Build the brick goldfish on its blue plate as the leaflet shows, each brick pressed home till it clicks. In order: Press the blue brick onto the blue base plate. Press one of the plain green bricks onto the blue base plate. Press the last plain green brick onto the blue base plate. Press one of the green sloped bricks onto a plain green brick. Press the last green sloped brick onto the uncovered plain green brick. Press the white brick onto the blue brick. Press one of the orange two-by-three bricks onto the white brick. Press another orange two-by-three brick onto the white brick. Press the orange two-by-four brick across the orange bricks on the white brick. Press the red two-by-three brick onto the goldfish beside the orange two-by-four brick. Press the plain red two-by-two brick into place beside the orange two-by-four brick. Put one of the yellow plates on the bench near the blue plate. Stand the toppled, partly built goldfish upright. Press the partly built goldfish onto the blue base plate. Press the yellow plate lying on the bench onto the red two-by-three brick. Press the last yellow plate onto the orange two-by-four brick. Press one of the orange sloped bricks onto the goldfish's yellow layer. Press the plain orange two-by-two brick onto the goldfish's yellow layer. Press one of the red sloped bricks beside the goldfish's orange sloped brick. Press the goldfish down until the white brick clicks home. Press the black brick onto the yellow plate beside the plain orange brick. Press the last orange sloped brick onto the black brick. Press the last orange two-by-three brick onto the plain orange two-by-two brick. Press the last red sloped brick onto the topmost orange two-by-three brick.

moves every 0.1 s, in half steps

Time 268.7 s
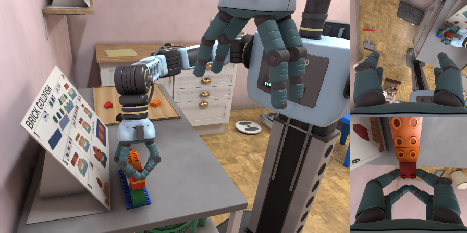C527 R483602369510594469594501533025t518479631i519520630m481506626r481495626e495559461 L524529332500600500438500579112t519566631i519434631m481434631r481566631e587509358

hold
R503502503500498500500
R505502505495500512500
R505500505496500511500
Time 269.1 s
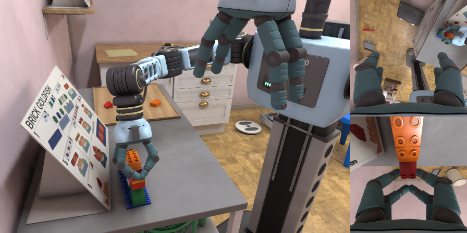C527 R482602369514594470594497534025t518479631i519520630m481506626r481495626e495559460 L524529331500600500438500579112t519566631i519434631m481434631r481566631e587509358

R503500503499500502500
R502498501
hold
hold
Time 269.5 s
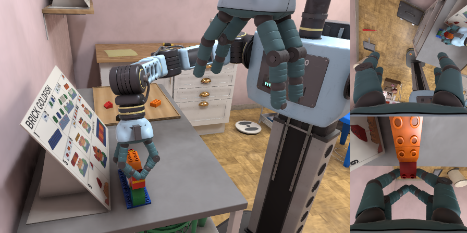C527 R482602370513594470594498533025t518479631i519520630m481506626r481495626e495559460 L524529331501600500438500579112t519566631i519434631m481434631r481566631e587509358

hold
R499500502500500490500
R497502503498500482500
R497502505
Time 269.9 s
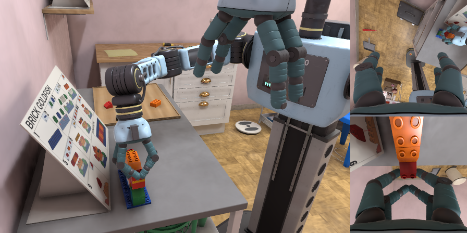C527 R482602370518594469594493534025t518479631i519520630m481506626r481495626e495559460 L524529331500600500438500579112t519566631i519434631m481434631r481566631e587509358

hold
R504504507494500510500
R508504508490500527500
R511504510489500531500
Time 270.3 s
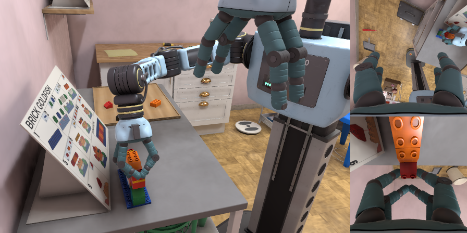C527 R482602370512593466594500534025t518479631i519520631m481506626r481495626e494559462 L524529331500600500438500579112t519566631i519434631m481434631r481566631e587509358

R508504508489500525500
R501504506499500502500
R496504501505500485500
R494504499507500478500
